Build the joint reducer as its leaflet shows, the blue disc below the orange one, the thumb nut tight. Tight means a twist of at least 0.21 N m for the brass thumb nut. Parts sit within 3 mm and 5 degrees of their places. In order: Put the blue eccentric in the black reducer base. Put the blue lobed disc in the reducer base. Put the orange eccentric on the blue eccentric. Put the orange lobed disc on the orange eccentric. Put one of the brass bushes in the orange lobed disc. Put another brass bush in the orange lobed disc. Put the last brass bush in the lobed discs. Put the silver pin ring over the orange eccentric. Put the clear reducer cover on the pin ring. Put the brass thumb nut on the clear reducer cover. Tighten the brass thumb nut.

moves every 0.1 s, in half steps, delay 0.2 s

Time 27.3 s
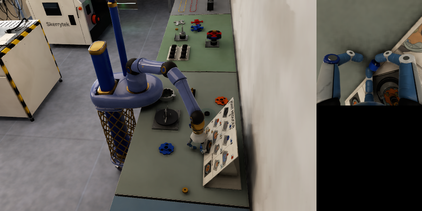C541 R528814510505600499599495487031t500476633i520512633m480511633e493715577

Rt500504500i497498500m503499500
Rt500507500i495497500m505498500
Rm505497500
Rt500505500i495497500m505497500
Rt500504500i495497500m505497500
Ri495497500m505497500
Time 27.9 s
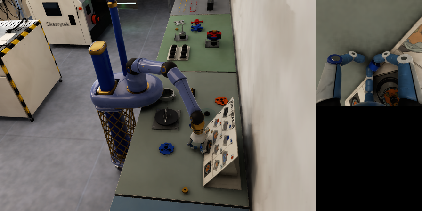C541 R528814510505600499599495487021t500482633i516509633m484509633e493715577

Rt500504499i500500499m500500499
Rt500505500
hold
Rt500504500
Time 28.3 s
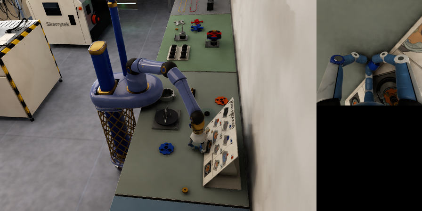C541 R528814510505600499599495487015t500487633i515508634m485507634e493715577

Rt500505500
Rt500505500
Rt500501500
Rt500500498i496498498m504498498
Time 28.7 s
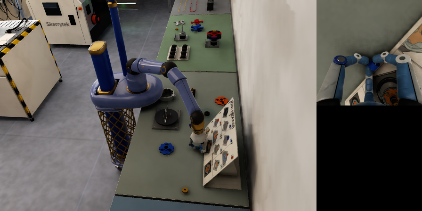C541 R528814510505600499599495487013t500492633i515508633m485508633e493715577

Rt500501497i494497497m506497497
hold
Rt500503498i494498497m506498497
Rt500502499
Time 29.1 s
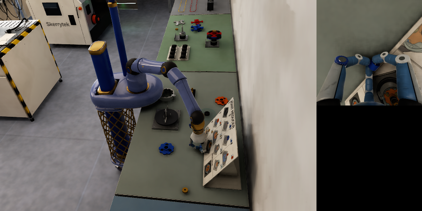C541 R528814510505600499599495487009t500494631i514507632m486507632e493715577

hold
hold
R491494503
R479490507501500502500
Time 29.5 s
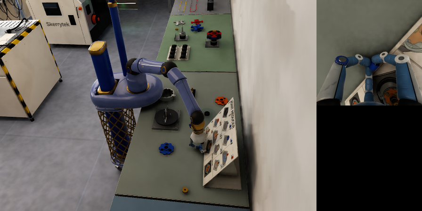C541 R528814510505600499599495487009t500494631i514507632m486507632e493715577

R468492511501500504500
R461496515500500506500
R457498517500500506500
R459500516
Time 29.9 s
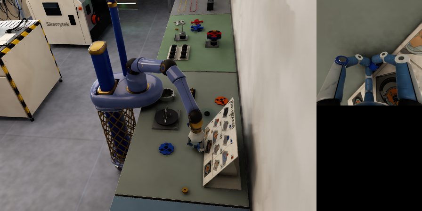C541 R523813512503600500599497487009t500494631i514507632m486507632e492710578

R468504511501500504500
R481506506
R491506503
R496502501
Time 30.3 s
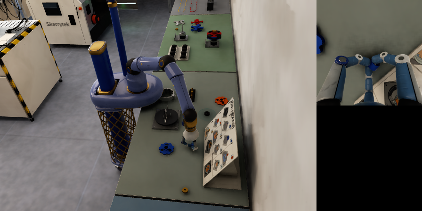C541 R516813515501600500599499487009t500494631i514507632m486507632e491707580

hold
hold
Rt500501500i497499499m503499499
Rt500499500i499500500m501500500
Ri501500500m499500500
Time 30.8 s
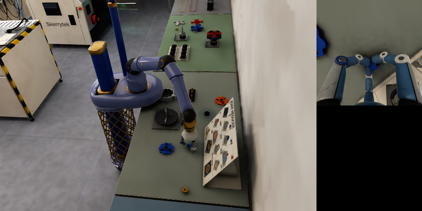C541 R515814515500600500599500487009t500494631i514507632m486507632e491706580

Rt500498500i502501500m498501500
Rt500498499
Rt500497500i502502500m498502500
Rt500487501i507505500m493505500
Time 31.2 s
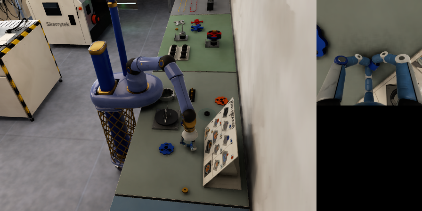C541 R515814515500600500599500487012t500493631i516507632m485507632e491706580

Rt500481503i511508500m489508500
Rt500481501i512508503m488508503
Ri508505501m492505501
Rt500494500i503502500m497502500
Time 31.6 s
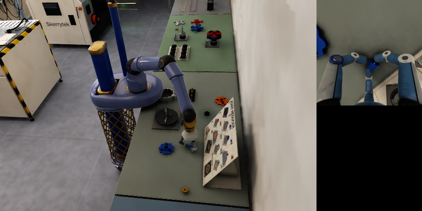C541 R515814515500600500599500487034t500478633i523513633m477513632e491706580

Ri499500498m501500498
Rt500499500
hold
hold
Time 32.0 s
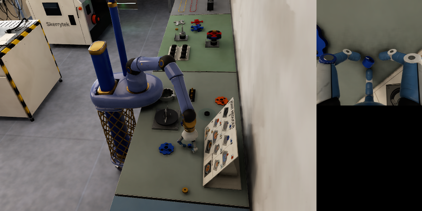C541 R515814515500600500599500487047t500469633i528516633m473516633e491706580

hold
R489498499
R478498499
R474496498
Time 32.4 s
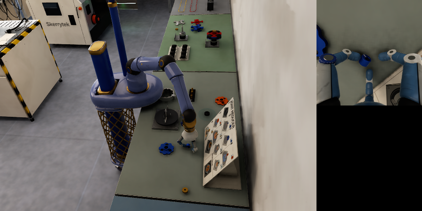C541 R515814515500600500599500487046t500469633i527516632m473516632e491706580

R478496497
R488498496
hold
R499500496
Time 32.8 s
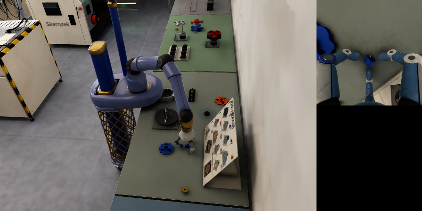C541 R510813515500600500599500487046t500469633i527516632m473516632e489704579

R498498494
R497496492
R499494492
R499494492
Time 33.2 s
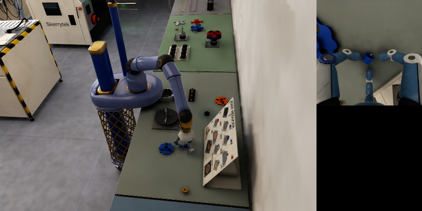C541 R510813514500600500599500487046t500469633i527516632m473516632e489705578

R499494490
R499496490
R499496492
R497496492
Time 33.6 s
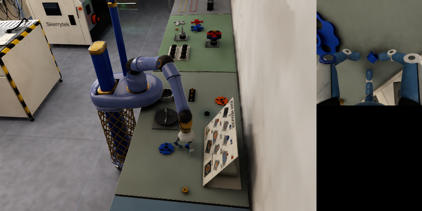C541 R510812512500600500599500487046t500469633i527516632m473516632e488705577

R499496490
R499498492
R500500494
R498500494
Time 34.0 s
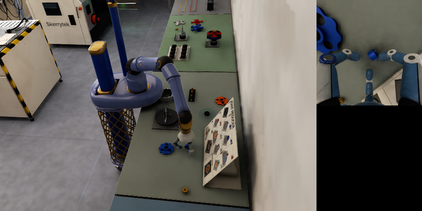C541 R509811510500600500599500487046t500469633i527516632m473516632e488706576

R497500492
hold
hold
hold
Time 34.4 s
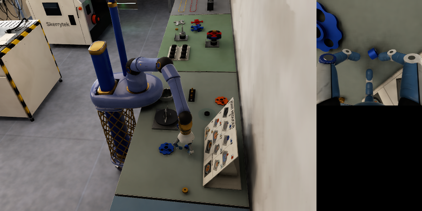C541 R509811508500600500599500487046t500469633i527516632m473516632e488707575

hold
R504488505500502500500
R508478510500510500500
R506480513500542500500e516492522
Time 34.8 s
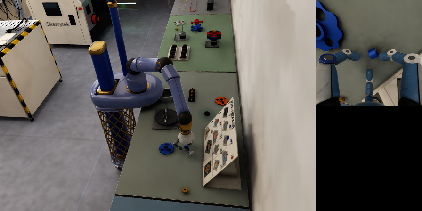C541 R509811508500600500599500487046t500469633i527516632m473516632e488706576

R502488512500576500500
R502494512500594500500
R501496510502598499500
R503500509502598499500
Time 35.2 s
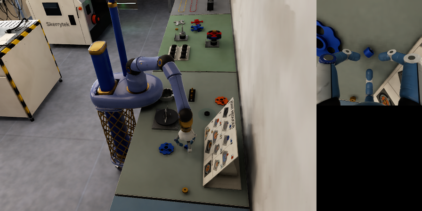C541 R510808511500600500587500451046t500469633i527516632m473516632e491705580

R503500509500598500500
R504500511500598500500
R504500511500598500500e526514521
R503500509500596500500
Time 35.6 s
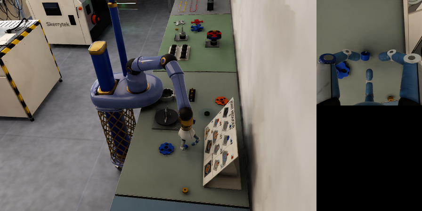C541 R511807513500600500533500406046t500469633i527516632m473516632e495706584

R505500509500594500500
R504500511500584500500
R504500511500566500500
R503500508500538500500
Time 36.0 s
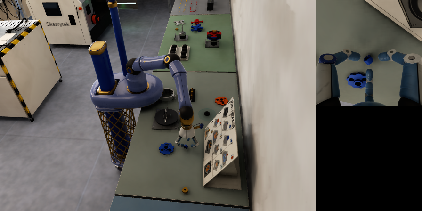C541 R511807515500600500466500406046t500469633i527516632m473516632e499709588

hold
hold
hold
R495508504500512500500
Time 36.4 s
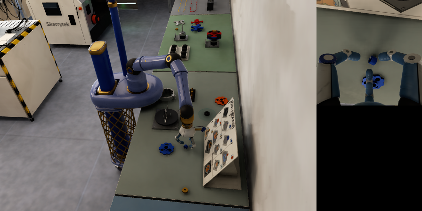C541 R512807516500600500444500417046t500469633i527516632m473516632e500709589

R491518505500522500500
R493524504500520500500
R496526501500510500500
R498524501500504500500
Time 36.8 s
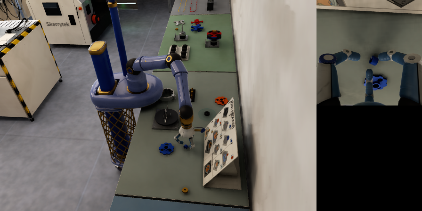C541 R511810517500600500437500423046t500469633i527516632m473516632e501711589

R500520500
R500512500
hold
hold
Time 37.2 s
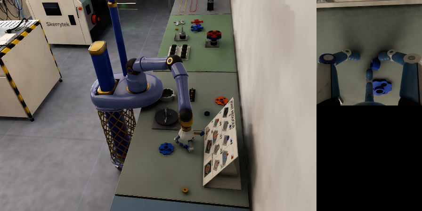C541 R511815517500600500434500425046t500469633i527516632m473516632e501713588

hold
Rt500503500i496497500m504497500
hold
hold
Rt500505500i496498500m504498500
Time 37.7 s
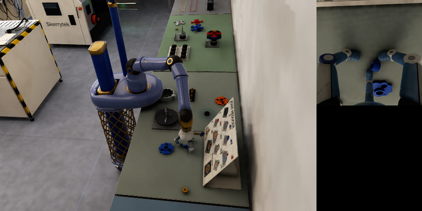C541 R510815517500600500434500425043t500470633i525515632m475515632e501713588

Rt500505500i496498500m504498500
Rt500505500i496498500m504498500
Rt500503500i496498500m504498500
Rt500503500i496498500m504498500
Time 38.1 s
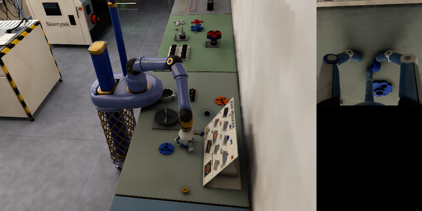C541 R510815517500600500434500425032t500476633i521512632m479512632e501713588

Rt500503500i496498500m504498500
Rt500504500i501500500m499500500
Rt500504500i501501500
Rt500504500m499501500
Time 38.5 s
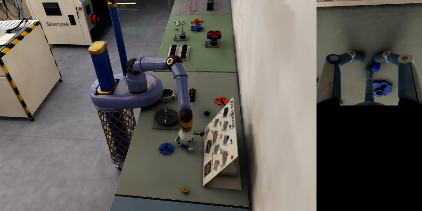C541 R510815517500600500434500425026t500479633i518510633m482510633e501713588

Rt500504500
Rt500504500
Rt500504500
Rt500504500
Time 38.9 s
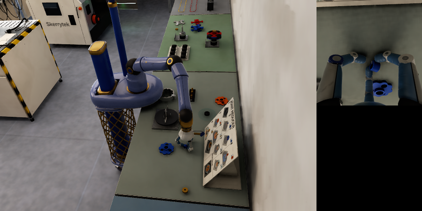C541 R510815517500600500434500425024t500484633i520511633m481511633e501713588

Rt500504500
Rt500504500
Rt500504500
Rt500504500
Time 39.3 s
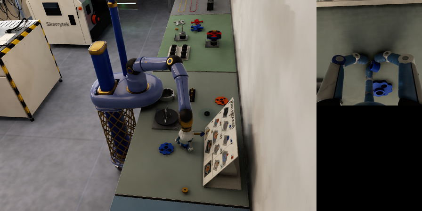C541 R510815517500600500434500425021t500489633i520511633m481511633e501713588

Rt500505500
Rt500500499i498499499m502499499
Rt500502498i494497497m506497497
Rt500502500i495497500m505498500
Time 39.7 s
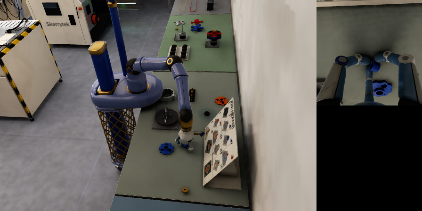C541 R510815517500600500434500425018t500494633i519511633m481511633e501713588

Rt500501500i499499499m501500499
Rt500502499i497499498m503499498
Rt500502498i495498496m505498496
Rt500503498i494498497m506497497
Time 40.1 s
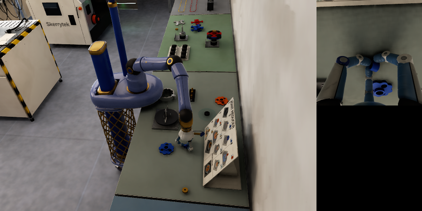C541 R510815517500600500434500425014t500495632i518509633m482509633e501713588

hold
Rm505499498
hold
hold
